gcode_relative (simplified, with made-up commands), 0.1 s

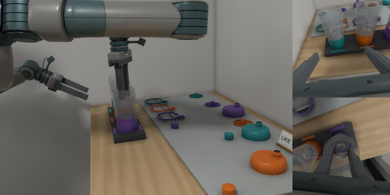R 388 -362 167, -1 0 -100, -100 -6 1, 39. L 528 -105 132, 43 -75 -50, -87 -50 0, 128. Base. Camera -547 -785 427, 91 32 -26, 32 -95 -7

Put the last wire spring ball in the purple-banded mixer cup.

T1 G91 G1 X0.3 Y0.2 Z0.4 A0.0 B0.0 C0.0 S54.1
